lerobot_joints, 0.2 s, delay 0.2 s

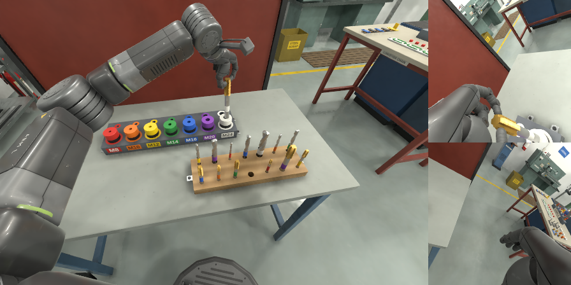R joints -39 87 91 102 92 -102 10, 325 -509 354, 0 0 -100, 100 0 0, 96, tips 15 -12 123, 21 106 124, 4 106 125, -13 107 122, -28 104 102. L joints 89 24 -69 80 60 -76 35, 619 73 218, 6 -1 -100, -95 30 -6, 9, tips 17 -30 106, 22 -63 107, 6 -45 63, -10 -43 56, -22 -42 51. Torso joints 290. Base. Head 11 46. Camera 88 12 529, 65 13 -75, 18 -98 -1
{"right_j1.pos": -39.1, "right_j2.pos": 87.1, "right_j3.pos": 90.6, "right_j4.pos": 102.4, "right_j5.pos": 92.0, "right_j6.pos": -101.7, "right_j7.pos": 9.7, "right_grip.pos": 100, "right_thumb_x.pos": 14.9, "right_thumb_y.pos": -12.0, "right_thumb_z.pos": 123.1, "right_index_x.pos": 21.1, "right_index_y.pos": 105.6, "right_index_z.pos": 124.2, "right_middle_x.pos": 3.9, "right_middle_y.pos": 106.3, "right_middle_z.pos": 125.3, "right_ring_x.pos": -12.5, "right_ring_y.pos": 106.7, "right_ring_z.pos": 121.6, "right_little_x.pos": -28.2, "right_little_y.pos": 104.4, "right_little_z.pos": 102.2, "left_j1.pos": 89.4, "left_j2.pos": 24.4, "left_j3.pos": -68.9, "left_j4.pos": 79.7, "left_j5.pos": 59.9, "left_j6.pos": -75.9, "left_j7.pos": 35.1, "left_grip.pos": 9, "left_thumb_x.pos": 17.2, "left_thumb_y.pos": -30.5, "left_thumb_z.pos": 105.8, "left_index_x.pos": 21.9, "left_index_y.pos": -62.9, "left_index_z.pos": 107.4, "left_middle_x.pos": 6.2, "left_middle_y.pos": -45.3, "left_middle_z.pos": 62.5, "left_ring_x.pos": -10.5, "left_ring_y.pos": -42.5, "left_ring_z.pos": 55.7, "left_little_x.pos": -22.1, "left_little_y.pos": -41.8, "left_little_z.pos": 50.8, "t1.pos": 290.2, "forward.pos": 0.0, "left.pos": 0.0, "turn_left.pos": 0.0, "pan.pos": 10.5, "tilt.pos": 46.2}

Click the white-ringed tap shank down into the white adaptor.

{"right_j1.pos": -39.1, "right_j2.pos": 87.1, "right_j3.pos": 90.7, "right_j4.pos": 102.3, "right_j5.pos": 92.0, "right_j6.pos": -101.8, "right_j7.pos": 9.6, "right_grip.pos": 100, "right_thumb_x.pos": 14.9, "right_thumb_y.pos": -12.0, "right_thumb_z.pos": 123.1, "right_index_x.pos": 21.1, "right_index_y.pos": 105.6, "right_index_z.pos": 124.3, "right_middle_x.pos": 3.9, "right_middle_y.pos": 106.3, "right_middle_z.pos": 125.3, "right_ring_x.pos": -12.6, "right_ring_y.pos": 106.7, "right_ring_z.pos": 121.6, "right_little_x.pos": -28.2, "right_little_y.pos": 104.3, "right_little_z.pos": 102.2, "left_j1.pos": 90.6, "left_j2.pos": 23.8, "left_j3.pos": -68.6, "left_j4.pos": 78.8, "left_j5.pos": 60.9, "left_j6.pos": -77.6, "left_j7.pos": 34.3, "left_grip.pos": 0, "left_thumb_x.pos": 18.7, "left_thumb_y.pos": -45.0, "left_thumb_z.pos": 99.1, "left_index_x.pos": 20.8, "left_index_y.pos": -46.9, "left_index_z.pos": 99.5, "left_middle_x.pos": 6.2, "left_middle_y.pos": -44.5, "left_middle_z.pos": 63.3, "left_ring_x.pos": -10.7, "left_ring_y.pos": -42.8, "left_ring_z.pos": 55.4, "left_little_x.pos": -21.4, "left_little_y.pos": -40.9, "left_little_z.pos": 51.4, "t1.pos": 289.9, "forward.pos": 0.0, "left.pos": 0.0, "turn_left.pos": 0.0, "pan.pos": 10.6, "tilt.pos": 46.2}
